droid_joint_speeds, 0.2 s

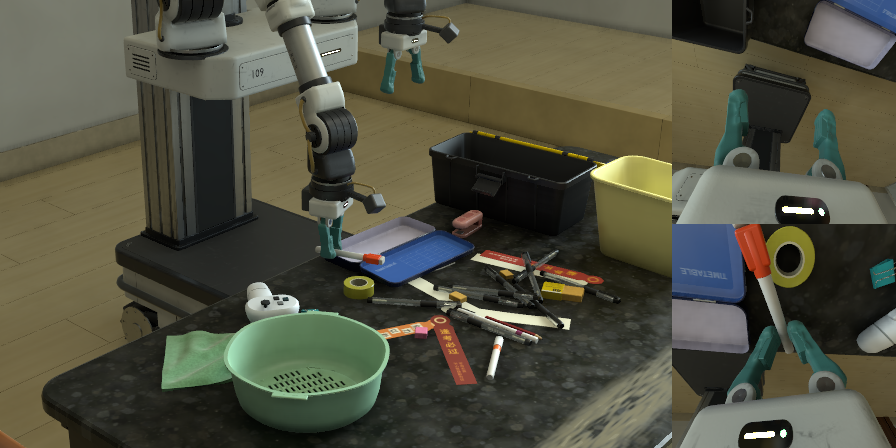R joints 17 60 3 87 -6 33 -29, 498 -289 490, 0 0 -100, 32 -95 0, 9. L joints -27 21 -1 112 0 48 27, 402 5 682, 0 0 -100, 0 -100 0, 72. Torso joints 372. Camera 1585 -1495 1225, -61 69 -39, 75 67 0

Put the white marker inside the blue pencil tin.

[-0.04, -0.07, 0.12, 0.17, -0.22, -0.08, -0.41, 1.00, 0.00, 0.00, 0.00, 0.00, 0.00, 0.00, 0.00, 0.00, 0.000]
